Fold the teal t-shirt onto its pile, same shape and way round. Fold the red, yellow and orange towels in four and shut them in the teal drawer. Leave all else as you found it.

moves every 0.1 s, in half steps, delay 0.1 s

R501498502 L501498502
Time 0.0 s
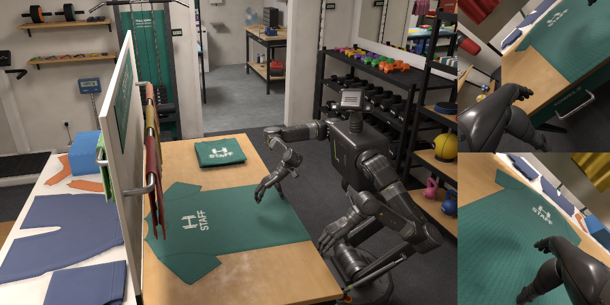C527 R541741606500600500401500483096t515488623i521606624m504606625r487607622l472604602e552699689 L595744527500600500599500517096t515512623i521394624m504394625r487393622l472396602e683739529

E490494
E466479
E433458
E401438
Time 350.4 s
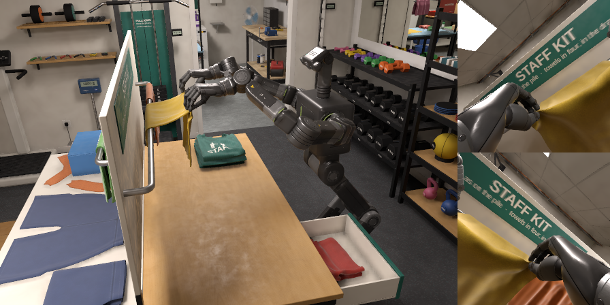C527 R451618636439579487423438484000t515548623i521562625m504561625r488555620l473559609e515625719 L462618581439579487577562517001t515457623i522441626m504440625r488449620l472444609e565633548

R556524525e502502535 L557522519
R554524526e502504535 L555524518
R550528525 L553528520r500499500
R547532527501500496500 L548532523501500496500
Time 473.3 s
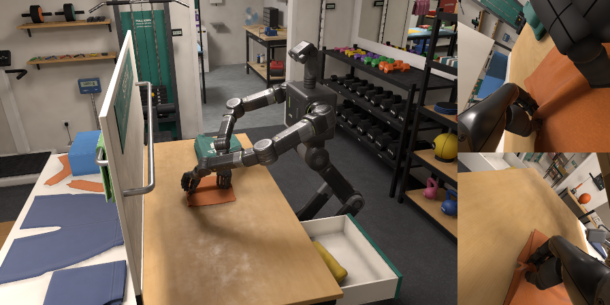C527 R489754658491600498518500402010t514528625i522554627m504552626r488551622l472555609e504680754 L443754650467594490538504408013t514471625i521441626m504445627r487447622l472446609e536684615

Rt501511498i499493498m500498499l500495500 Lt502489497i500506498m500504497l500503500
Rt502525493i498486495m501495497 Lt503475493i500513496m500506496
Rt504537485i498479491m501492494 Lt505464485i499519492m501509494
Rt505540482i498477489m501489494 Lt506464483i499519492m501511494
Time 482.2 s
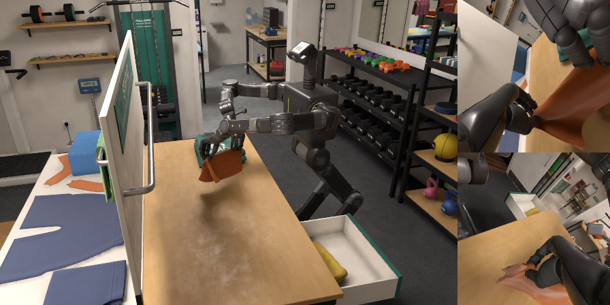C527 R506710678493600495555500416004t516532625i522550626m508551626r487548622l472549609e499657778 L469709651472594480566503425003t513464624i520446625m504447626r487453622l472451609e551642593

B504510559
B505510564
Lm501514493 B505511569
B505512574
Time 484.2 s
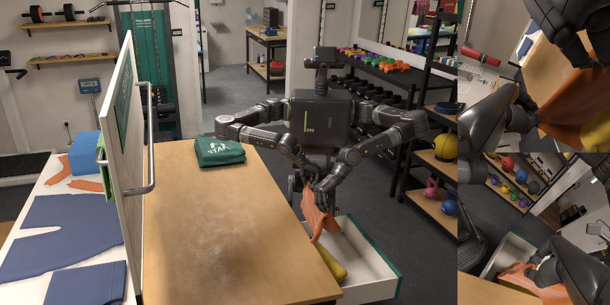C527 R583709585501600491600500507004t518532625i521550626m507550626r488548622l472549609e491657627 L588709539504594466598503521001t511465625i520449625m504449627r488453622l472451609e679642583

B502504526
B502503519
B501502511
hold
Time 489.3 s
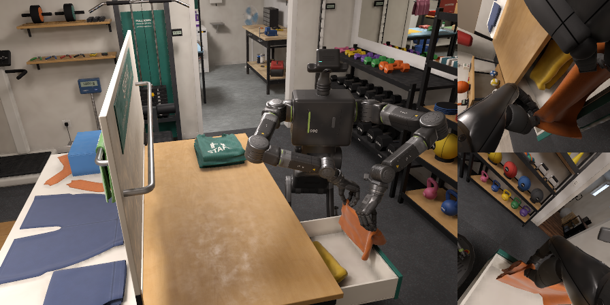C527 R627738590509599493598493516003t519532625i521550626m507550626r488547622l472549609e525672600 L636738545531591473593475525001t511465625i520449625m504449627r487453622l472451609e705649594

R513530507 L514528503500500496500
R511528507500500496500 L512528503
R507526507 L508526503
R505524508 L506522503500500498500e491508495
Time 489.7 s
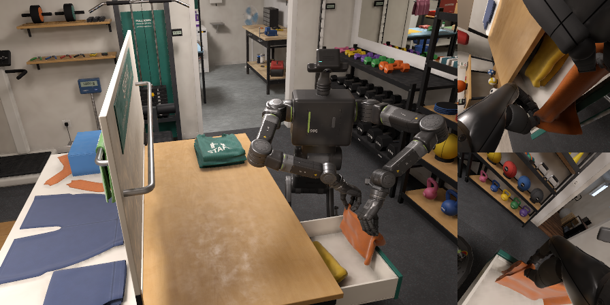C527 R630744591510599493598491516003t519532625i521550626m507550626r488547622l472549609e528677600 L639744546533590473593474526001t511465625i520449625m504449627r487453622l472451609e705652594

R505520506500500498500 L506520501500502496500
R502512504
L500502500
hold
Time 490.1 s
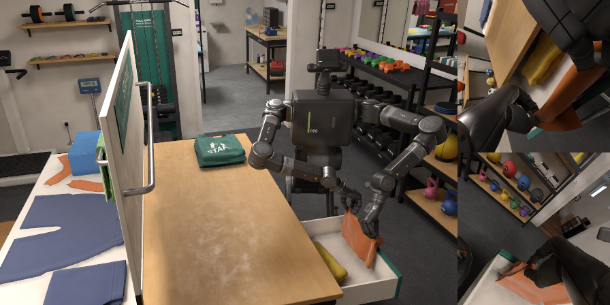C527 R631748591511599493598490516003t519532625i521550626m507550626r488547622l472549609e528680601 L640748546534590473593472525001t511465625i520449625m504449627r488453622l472451609e704654594

hold
hold
hold
hold
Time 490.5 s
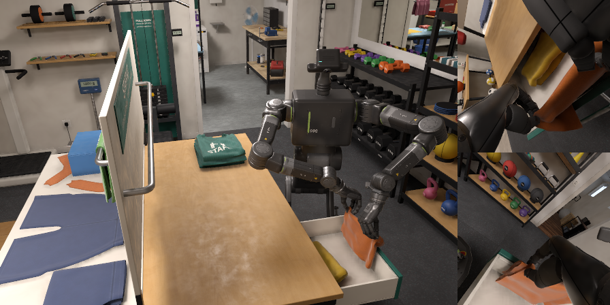C527 R631748591511599493598490516003t519532625i521550626m507550626r488547622l472549609e529680601 L640748546534590473593472525001t511465625i520449625m504449627r488453622l472451609e704654594

hold
hold
hold
hold
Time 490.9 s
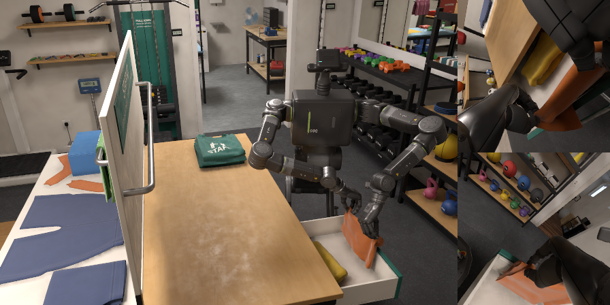C527 R631748591511599493598490516003t519532625i521550626m507550626r488547622l472549609e529680601 L640748546534590473593472525001t511465625i520449625m504449627r488453622l472451609e704654594

hold
hold
hold
hold
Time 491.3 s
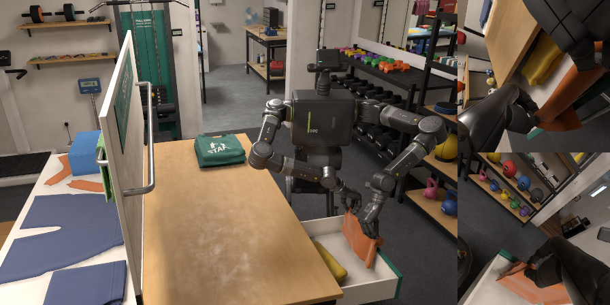C527 R631748591511599493598490516003t519532625i521550626m507550626r488547622l472549609e529680601 L640748546534590473593472525001t511465625i520449625m504449627r488453622l472451609e704654594

hold
hold
R498504504 L500504500
R498512504 L500512500
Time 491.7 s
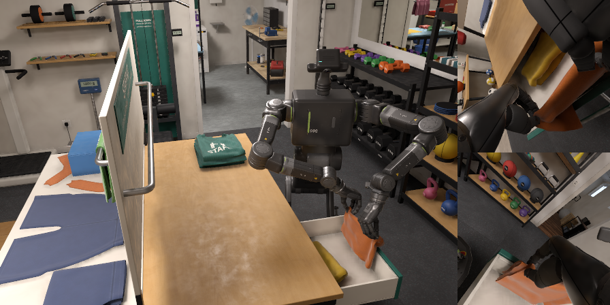C527 R631748591511599493598490516003t519532625i521550626m507550626r488547622l472549609e529680601 L640748546534590473593472525001t511465625i520449625m504449627r488453622l472451609e704654594

R498516504 L498516500
R498518504 L496518500
R496518504 L496518500
R494518505 L496518500500500500500
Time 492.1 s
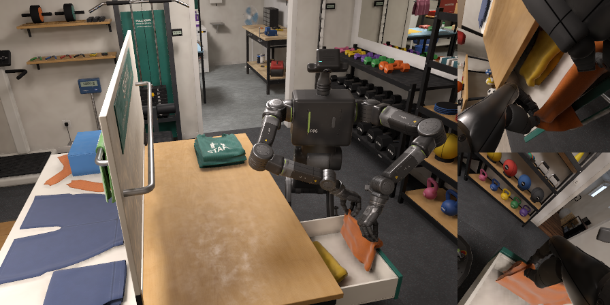C527 R631751591511599493598490516003t519532625i521550626m507550626r488547622l472549609e529682601 L640752546534590473593472525001t511465625i520449625m504449627r488453622l472451609e703656593

R492518503 L494516499
R492516503500500502500 L492514499498500500500
R488514501500500504500 L488510497498500502500
R482512500501500506500 L483510496498500504500
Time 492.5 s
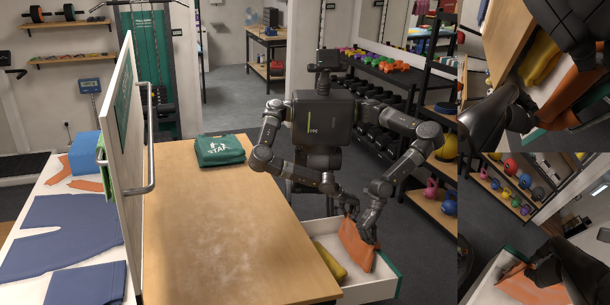C527 R630755591510599493598491516003t519532625i521550626m507550626r488547622l472549609e529685602 L639755546534590473593473525001t511465625i520449625m504449627r488453622l472451609e702659592

R474510499499500506500 L475510494499500506500
R470508497499500506500 L471508495
R468508497499500506500e486490501 L467508493498500504500
R466510497499500506500e486488501 L467508491497500506500
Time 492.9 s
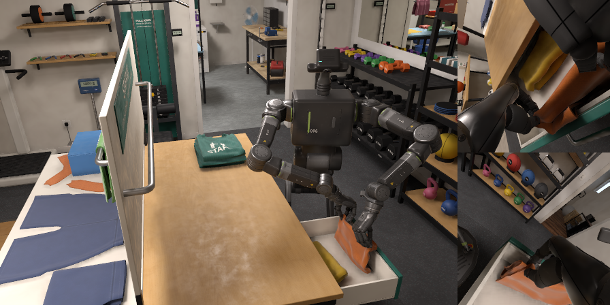C527 R624757589506600492599495516003t519532625i521550626m507550626r488547622l472549609e527684603 L634758545531591473594476526001t511465625i520449625m504449627r487453622l472451609e699662591

R468512497499500508500 L467508493497502506500
R470512497499500508500 L471510495497502506500
R474516497499500506500 L475514494497500506500
R476520498499500506500 L477518494499500508500
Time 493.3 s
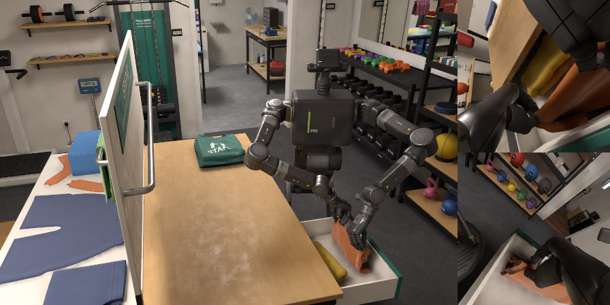C527 R618760588501600491599500516003t519532625i521550626m507550626r488547622l472549609e524682603 L627760543526592471595481526001t511465625i520449625m504449627r488453622l472451609e696666590

R478522500499500506500 L480520496497500508500
R480524500499500508500 L481524496497500510500
R482526500 L483524496497500510500
R484526500499500506500 L485524495497500508500
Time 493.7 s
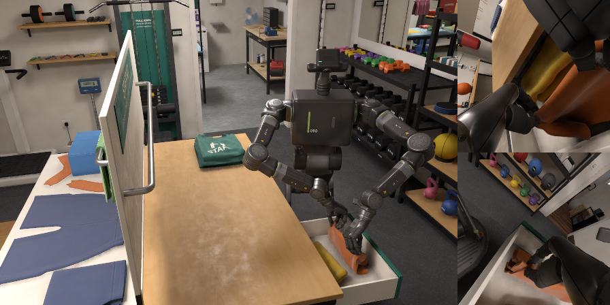C527 R614765587497599490599505516003t519532625i521550626m507550626r488547622l472549609e523684604 L623765542520593470596488526001t511465625i520449625m504449627r488453622l472451609e694671590

R482528500499500506500 L486526497497500508500
R484526502499500506500 L486524497497500510500
R486526503501500506500 L488524497497500510500
R488524501501500506500 L490522497497500508500
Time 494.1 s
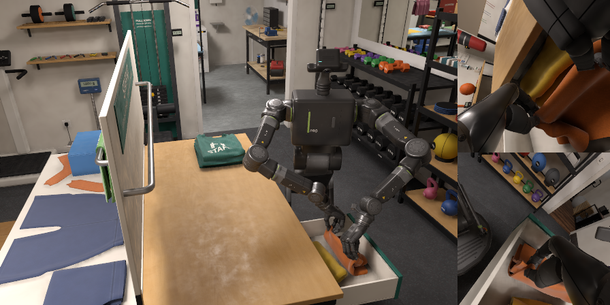C527 R610771586493599489598508515003t519532625i521550626m507550626r488547622l472549609e524686605 L620771541514594469596495526001t511465624i520449625m504449627r488453622l472451609e693678591

R488522501 L490520499497502508500
R488522501498500504500 L492520499497500506500
R490522503 L492520499497500506500t509462482
R492520503 L494518499497500506500
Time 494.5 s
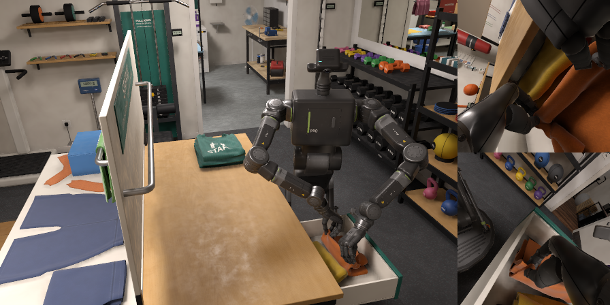C527 R608776586490599489598511515003t519532625i521550626m507549626r488547622l472549609e524688605 L617776541509594467596500526001t511465624i520449625m504449627r488453622l472451609e692683593

R492518503500500504500 L496518498499500506500
R492516503 L496516498499500506500i499519491
R494516503 L494514499499500506500
R494514503498500502500 L496514498498500504500
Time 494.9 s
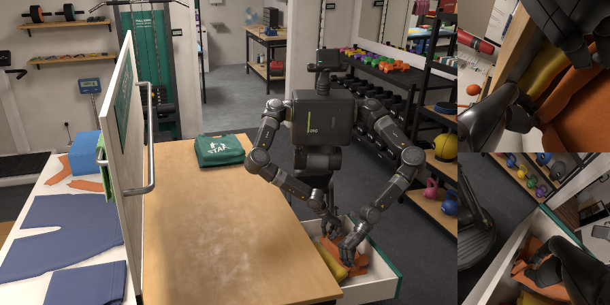C527 R607779585489599489598513515003t519532625i521550626m507549626r488547622l472549609e525690606 L616779540505594466596505526001t511464625i521449625m504448627r488453622l472451609e691688594

R496508502
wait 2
R498500504
hold
Rt501535485i498482492m498492495r499502500l500502500 Lt508467485i498515493m501511494r500498500l500498501
Rt498516494i499499498m497504498r500508500l498510501 Lt505485494i499500498m500497497r500492500l498490501
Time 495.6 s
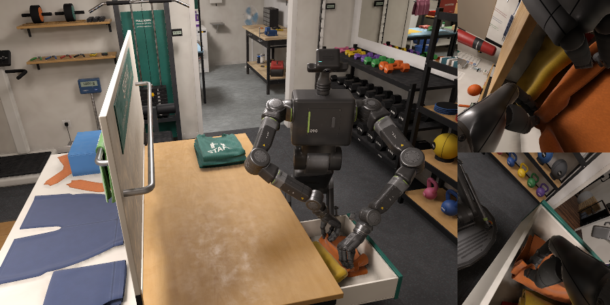C527 R606781585488599488598514515003t519532625i521550626m507549626r488547622l472549609e525690606 L615781540503594466596506526001t511464625i521449625m504448627r488453622l472451609e690690595

Rt497494499i500518501m497520500r499524500l499522501 L502498500t504508499i500485500m500483498r498474502l499479501
Rt497486500i501523501m498525501r499526500l500523500 Lt504517500i500481500m500480498r499475500l500477500
Rt498484499i500523498m499522500r500519500 Lt504521500i500479499m500480499r500481499l501485499
Rt499488500m500511500r501509499l501509499 Lt502515500m500490500l501492499
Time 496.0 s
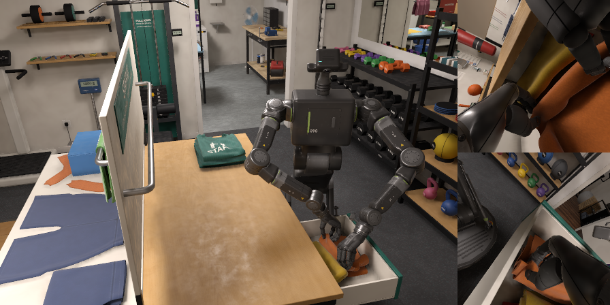C527 R606781586488599488598514515022t516528624i521563627m504566625r487567622l471568610e525691606 L616781540503594466596506526019t514469624i521436625m504435625r486432623l471432611e690690595

Rt500497500i500505499m500503500l501505499 Lt500505500i500495500m500497500l501496499
Lt500499501i500501501
R500496500m500499500
Ri500499500 L500496502
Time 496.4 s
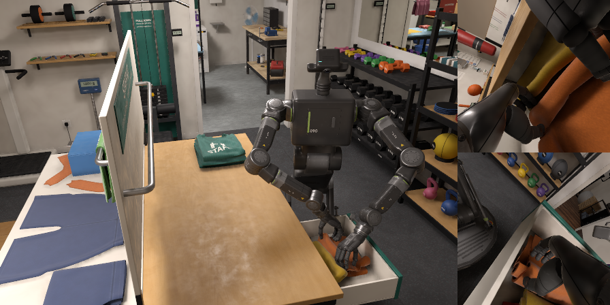C527 R606781586488599488598514515044t515517624i521576625m504576626r488576621l472577609e525691606 L616781540503594466596506526043t515482624i521424625m504425625r487425622l472424609e690690595

hold
R500496502e502494496 L502494502
Re503492494
R500496502 L500494500
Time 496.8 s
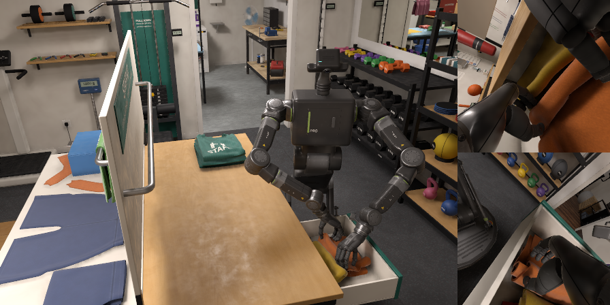C527 R606781585488599488598514515043t515518625i521576625m504576625r488576621l472578609e525690606 L616780540503594466596506526040t515481625i521426626m504426625r487425622l472424609e691689595

R500496502 L500494500
R498496502 L500494500
R498496502 L502494500
hold
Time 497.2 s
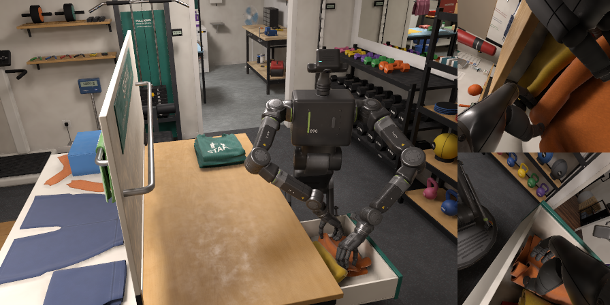C527 R606780585488599488598514515043t515518625i521576625m504576625r488576621l472578609e526689605 L616780540503594466596506526040t515481625i521426626m504426625r487425622l472424609e691689594

R500496502 L500494502
hold
hold
L500498502
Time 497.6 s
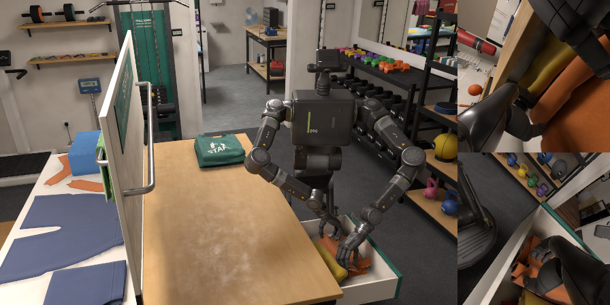C527 R606780586488599488598514515043t515518625i521576625m504576625r488576621l472578609e525689605 L617779540503594466596506526040t515481625i521426626m504426625r487425622l472424609e691688594

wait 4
R502498500 L500498502
hold
hold
hold
R500484502 L500490502
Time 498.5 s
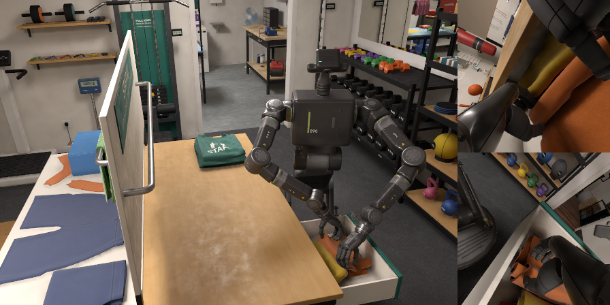C527 R607780585488599488598514515043t515518625i521576625m504576625r488576621l472578609e526689605 L617779540503594466596506526040t515481625i521426626m504426625r487425622l472424609e691688594

R502470504 L502480502
R502458502 L502474502
R502456502 L502472502
R500452502 L500470500
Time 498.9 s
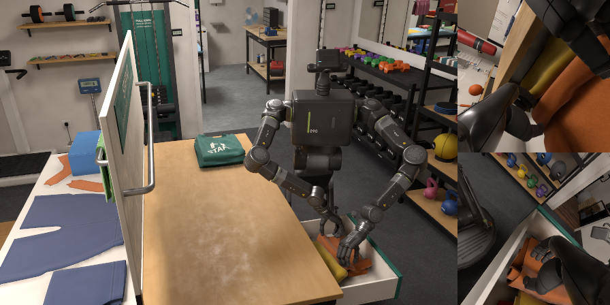C527 R607775586488599488598514515043t515518625i521576625m504576625r488576621l472578609e524686604 L617776540503594466596506526040t515481625i521426626m504426625r487425622l472424609e693686594

R500450504500504500500 L500466500
R496448502500508500500 L500464500
R492446503502510500500 L502462498e507468493
R486442505500512500500 L502462498e505466491
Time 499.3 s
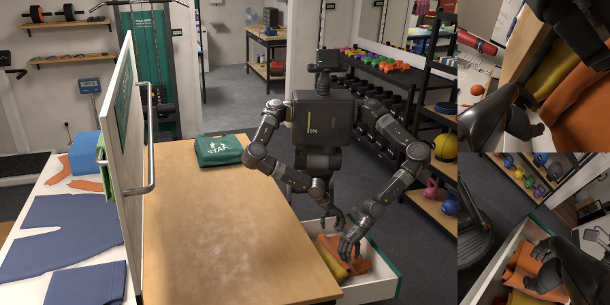C527 R607765586488599488598514513043t515518625i521576625m504576625r488576621l472578609e521681604 L617770539503594466596506526040t515481625i521426626m504426625r487425622l472424609e695682593

R483442510500514500500 L500460496e503464492
R475440511500514500500 L499458494e501464492
R471442511500514500500 L499458494e499464492
R465444511500512502500 L501460492e499462492
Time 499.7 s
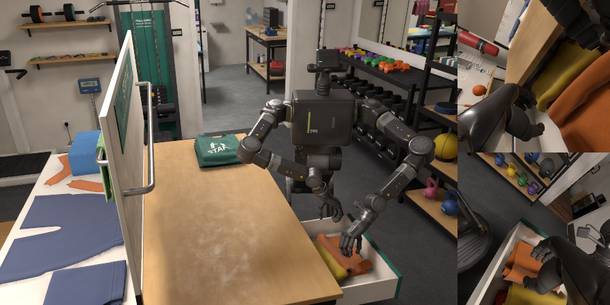C527 R603753587487599489599514503043t515518625i521576625m504576625r488576621l472578609e515674605 L618762538503594466596506526040t515481625i521426626m504426625r487425622l472424609e696675592

R461446514502512500500 L501460490e497460492
R457448516502512500500 L501462488e495458492
R455450516500514500500 L499462488e489458491
R453454517500512502500 L501466488e487460491
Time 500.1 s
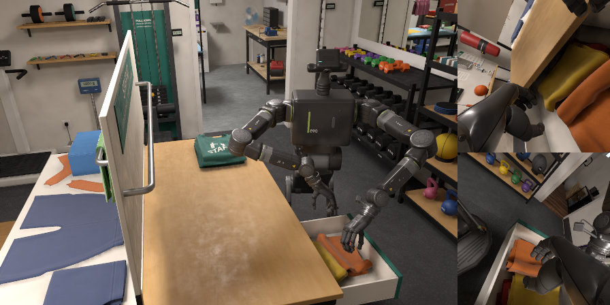C527 R595742589486599491599514494043t515518625i521576625m504576625r488576621l472578609e506667609 L618754535503594466596506526040t515481625i521426626m504426625r487425622l472424609e696667590

R453460515500510502500 L501468488e491462495
R455464514500510500500 L501472488e489468495
R459468514500510500500 L501472488e492472497
R461472514500508500500 L501474490
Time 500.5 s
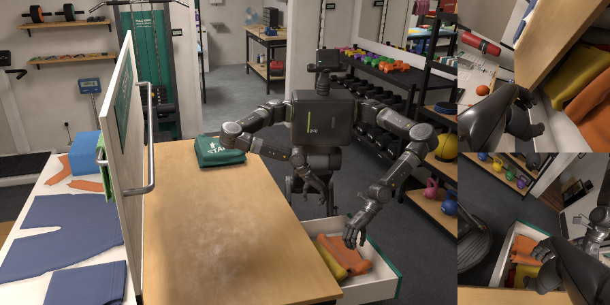C527 R585733592485599492598514486043t515518625i521576625m504576625r488576621l472578609e496662617 L618748533503594466596506526040t515481625i521426626m504426625r487425622l472424609e694659589

R467478511500506500500 L501480492
R481486508 L500488496
hold
hold
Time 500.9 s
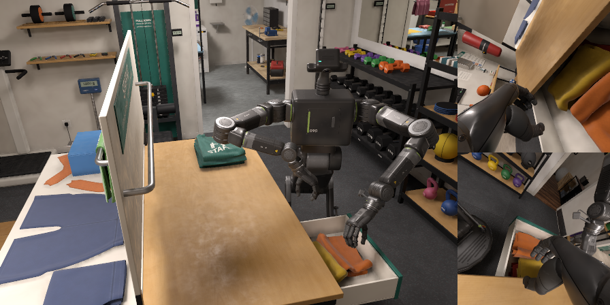C527 R579729594485599492597513481043t515518625i521576625m504576625r488576621l472578609e490659623 L618743530503594466596506526040t515481625i521426626m504426625r487425622l472424609e693655588

hold
hold
R504500498500498502500t500503500i500497500m500497500r500498500l500496500 L496498502500500502500t500496500i500504500m500502501r500503500l500503500e508512503
R507504493500496504500t500505500i500495500m500495500r500496500l500494500 L492500503500502504500t500494500i500506500m500504501r500505500l500505500e508518503
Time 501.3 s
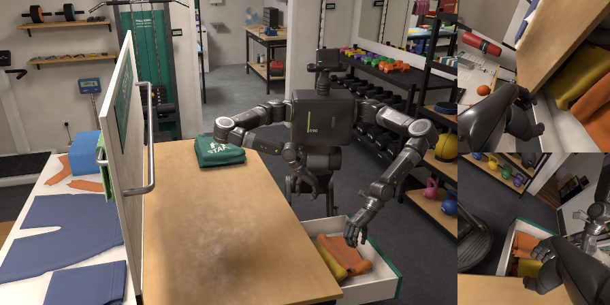C527 R579729594485599493597514481043t515518625i521576625m504576625r488576621l472578609e490659623 L618744530503594466596506526040t515481625i521426626m504426625r487425622l472424609e692655588

R509506489500494504500t500505500m500495500r500496500l500494500 L492502503503502506500i500506500m500505500l500505500e504516502
R509506489500492502500t500505500i500495500m500495500r500496500l500494500 L490502501503500506500t499495500i500506500m500506500r500505500l500505500e496514498
R509508489500492502500t500505500i500495500m500495500r500496500l500495500 L488504503503500506500t499495500i500506500m500506500r500505500l500505500e500520500
R509508487500492504500t500505500i500495500m500495500r500496500l500495500e518496480 L486504503503502506500t500495500i500506500m500505500r500505500l500505500e502526502
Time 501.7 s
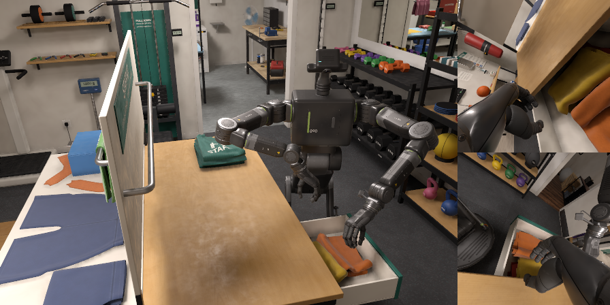C527 R580730592483598493598516486033t515523625i521570625m504570625r488572621l472571609e493659620 L616744530500594467596509526029t515475625i521432626m504431625r487430622l472429609e693658589

R511510487500492504500t500505500i500495500m500495500r500496500l500495500e520496478 L488506503503502506500t500495500i500506500m500506500r500505500l501505500e504528504
R511510487498492504500t500505500i500495500m500495500r500496500l500495500 L488504501503502506500t500495500i500506500m500506500r500505500l501505500e500528502
R511514487498490504500t500505500i500495500m500495500r500496500l500496500 L486508503503502506500t500495500i500506500m500506500r500505500l500505500
R511516487498488504500t500505500i500495500m500495500r500496500l500495500 L486508503505502508500t500494500m500506500r500505500l500505500
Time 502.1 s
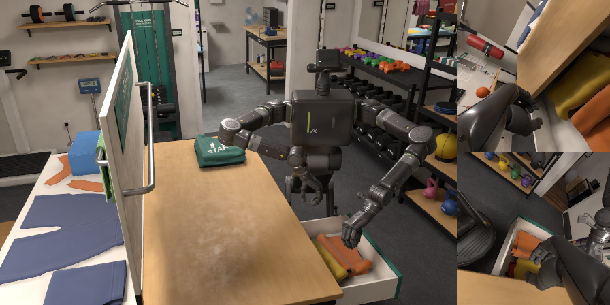C527 R582732589481598492598519491020t515529625i521564625m504564625r488567621l472565609e497659616 L613746531496595469596512525015t515469625i521440626m504438626r487436622l473435609e694664589

R511518485501490506500t500505500i500495500m500495500r500496500l500496500 L484508504505502508500t500496499i500503499m500502499r500506500l500505500
R511518485501490506500t500505500i500495500m500495500r500496500l500496500 L484510504503502508500t501487495i500508497m500504498l500503500
R511518485501488506500t500504499i500498500m500499500r500494500 L484510504503502508500t500498500i500501500m500501500
R509520485498488504500t501514495i500493497m500496498r500495500 L484512504505502508500
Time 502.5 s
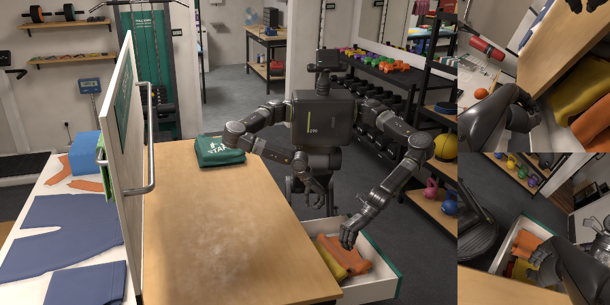C527 R584736585477597490597523499008t515535625i521558626m504558625r488562621l472559609e502660612 L610748531490596472596517524002t515461624i521446625m504443625r487443622l472441609e693671590

R508522483498488504500t500503499i500498499m500499499r500497500 L484512502505502508500i500497501m500500501
R508524483499488506500t500509497i500495498m500497499r500498500 L484516504505504508500
R509526485501488506500t500506498i500496499m500498500 L484516504503504508500
R507526485501486506500t501513495i499492498m500496499 L486516503503502508500
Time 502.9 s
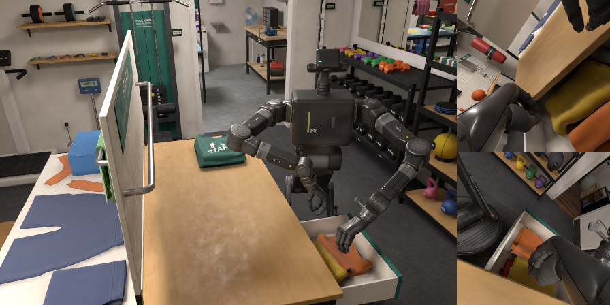C527 R586741581475596487596526508000t516542623i521554624m504555624r488557621l472558609e507663608 L606751531484596476595521522003t515462625i521444625m504444625r487444622l472442609e692679591

R507526485499486506500t502510496i499493498 L486516503501500508500
R507528485499488506500t500493503i500502501m500502501 L484520506501500506500
R505530485498492504500 L482522506499500506500
R505530485498496504500m500503501 L482522506499500506500
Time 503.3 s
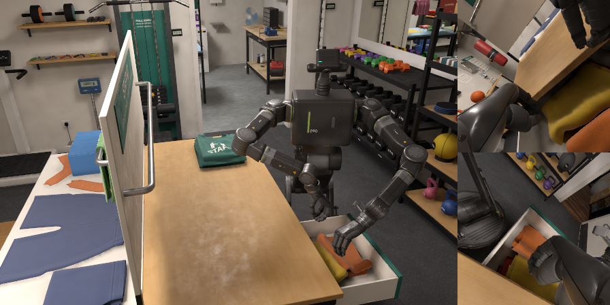C527 R587748578472595485594531517000t515544622i521554625m504553624r488556621l472558609e512666605 L603756532479595477594526522003t515462625i521444625m504444625r487444622l472442609e690687593

R502532484498500504500 L484524506499500506500
R502534484498500504500t500499500e523514490 L484524506498500504500
R502536484 L488526505498500504500
R503538488498500502500 L488526505498500504500
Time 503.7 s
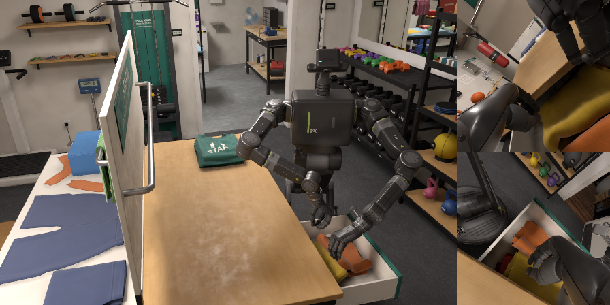C527 R588755574469594484592534518003t515538625i521556625m504556625r488556621l472558609e516670603 L599761532475594477593530522003t515462625i521444625m504444625r487444622l472442609e687693595

R501538490498500504500 L490526503499500506500
R501536490498500504500 L490524501
R499536492498500504500 L494524503498500504500
R500534496 L494522503
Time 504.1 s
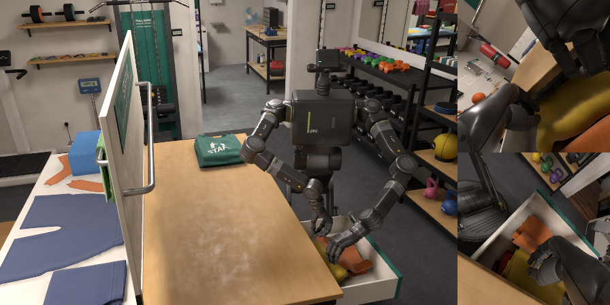C527 R588763571467593484592536518003t515538624i521556625m504556625r488556621l472558609e521674602 L597767532472593476592533521003t515462625i521444625m504444625r487444622l472442609e683701598

R500532500 L498522502
R498530500 L496520500
R498530502 L498520502498498502500
R500528502e512512499 L498518502
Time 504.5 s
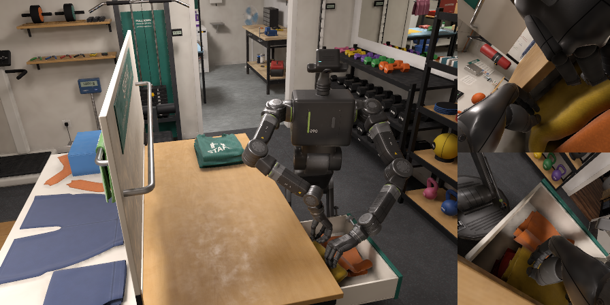C527 R588770570466592483591537518003t515538624i521556625m504556625r488556621l472558609e523679602 L596772533471593476592534521003t515462625i521444625m504444625r487444622l472442609e680705600

R500524502 L498518502
R498524500 L498516500
R498524502 L500516502
R500520502 L500514502
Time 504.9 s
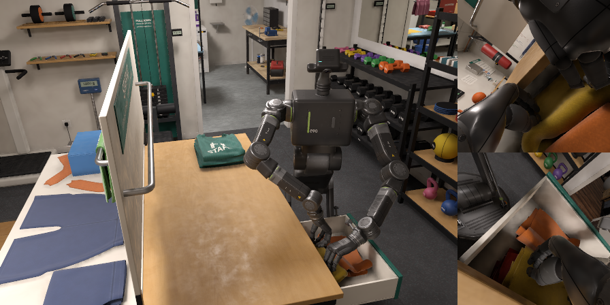C527 R588777570466592483591537518003t515538624i521556625m504556625r488556621l472558609e525682602 L596776532470592475591535522003t515462625i521444625m504444625r487444622l472442609e677709602

R500518502 L500514502
R498516502 L500512502500500502500
R500510502
hold
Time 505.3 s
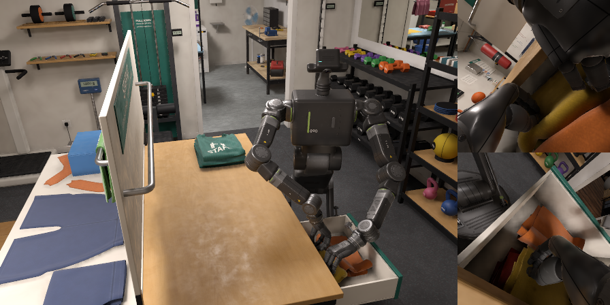C527 R588781570466592483591537518003t515538624i521555625m504555625r488556621l472558609e526685603 L596779533470592475591536521003t515462625i521444625m504444625r487444622l472442609e674711604

Rm500501501 Lt500501500
Rr500501501
R498500502500500502500
Ri500501500m500502501
hold
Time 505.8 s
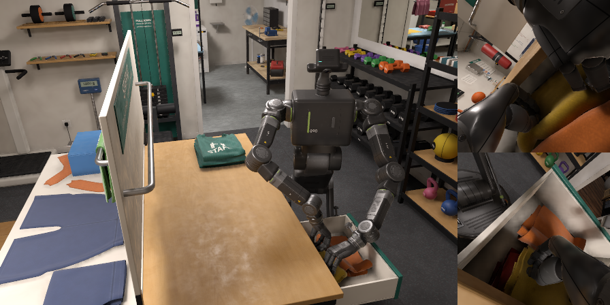C527 R588781570465592483591538518003t515538624i521555625m504555625r488556622l472558609e527685603 L596780533469592475591536522003t515462624i521444625m504444625r487444622l472442609e674711604

L498500500
R494502501500500502500i500502501 L496504500
R492502499498500504500 L494504501498500502500t500502500
R490502499499500506500m500502501 L494504501498500504500
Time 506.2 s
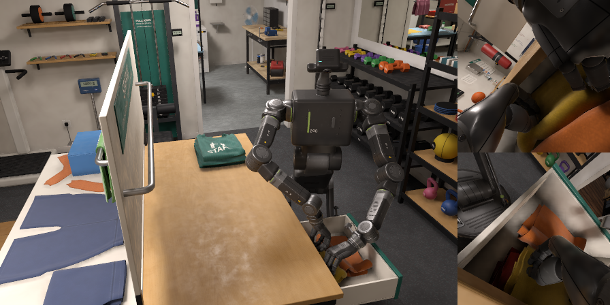C527 R587781570465592483591538518003t515538624i521556625m504556625r488556622l472558609e527685603 L595780532469592475591536522003t515462624i521444625m504444625r487444622l472442609e673711604

R488500499499500506500 L492500501499500506500
R486500499499500506500r499501500 L490500499499500506500
R484502500499500506500 L490500499499500506500
R484502500499502508500r500501499 L488500499499500506500
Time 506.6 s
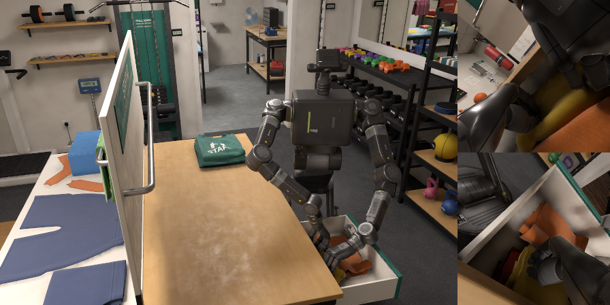C527 R585781570461590481589542518004t515538624i521557626m504557626r487557622l472558609e527684603 L594781532466590474589540521004t515463624i521444625m504444625r487444622l472442609e670713605

R484500498499502508500i500500499 L486500499499500506500
R486500499499500508500 L486498499499500506500t501500500
R486500499499500508500m501500500 L488498499499500506500
R488500499499500506500r500500501 L488498499
